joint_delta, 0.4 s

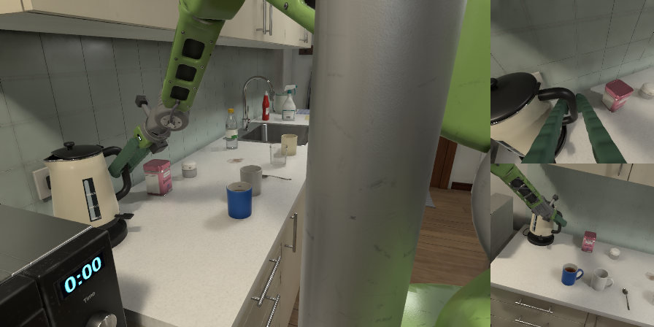R joints -55 54 82 115 17 50, 513 785 170, 22 77 -60, 97 -25 2, 18. Torso joints 127. Camera -128 145 469, 88 34 -33, 36 -93 -2

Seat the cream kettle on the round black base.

R506494508470516544482
